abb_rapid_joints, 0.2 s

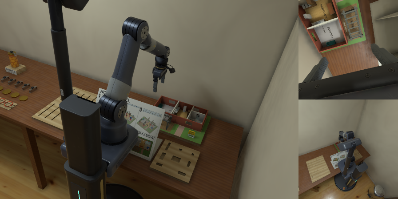R joints 8 30 90 -1 59 82, 490 -63 263, 0 -1 -100, -100 -1 0, 110. Torso joints 591. Base. Camera -732 -497 1062, 76 30 -57, 42 -90 8
MoveAbsJ [8.0,30.3,89.9,-0.9,59.5,82.1], vmax, fine, tool0;
g_MoveTo 109.8;
Set_torso [591.3];
Set_base [0.0,0.0,0.0];

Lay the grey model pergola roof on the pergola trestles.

MoveAbsJ [5.1,32.9,86.1,0.0,61.2,84.6], vmax, fine, tool0;
Set_base [0.1,0.1,0.0];
